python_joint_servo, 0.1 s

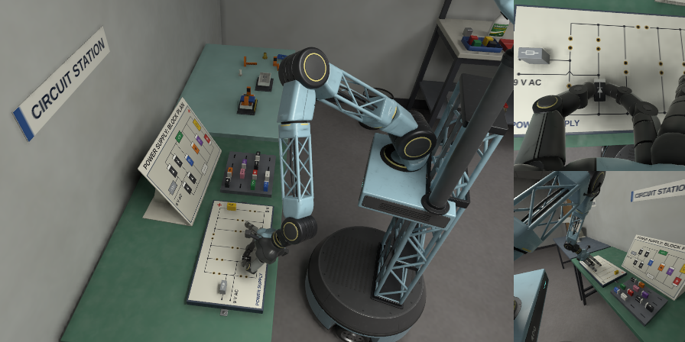R joints -23 54 47 119 74 -60 41, 490 503 37, 58 7 -81, 19 -98 5, 11, tips 0 -18 175, 30 122 160, 0 16 177, -30 126 155. Torso joints 516. Camera 243 1141 1127, 23 -68 -70, -94 -35 2
arm.servo_j([-0.401, 0.938, 0.819, 2.085, 1.285, -1.049, 0.720])
arm.gripper.move(0.011)
arm.move_thumb(0.000, -0.018, 0.175)
arm.move_index(0.030, 0.122, 0.160)
arm.move_middle(0.000, 0.016, 0.177)
arm.move_ring(-0.030, 0.126, 0.155)
torso.move(0.516)

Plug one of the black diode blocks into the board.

arm.servo_j([-0.402, 0.940, 0.818, 2.085, 1.281, -1.050, 0.724])
arm.gripper.move(0.006)
arm.move_index(0.030, 0.121, 0.160)
arm.move_ring(-0.030, 0.126, 0.156)
